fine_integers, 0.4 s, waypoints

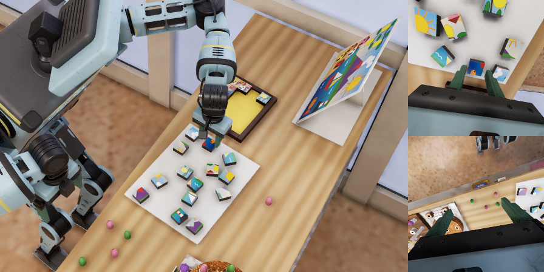R 357 -244 224, 0 0 -100, 0 100 0, 110. L 490 241 47, -1 0 -100, -100 -2 1, 43. Base. Camera 1023 -700 1579, -29 50 -81, 82 57 5
35679,-24379,22356,-3,31415,5,11000,49026,24095,4676,22353,-21974,-137,4300,0,0,0

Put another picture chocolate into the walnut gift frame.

35686,-24371,22353,-8,31415,5,11000,49047,24229,3036,22249,-22069,-149,4300,-1,7,0
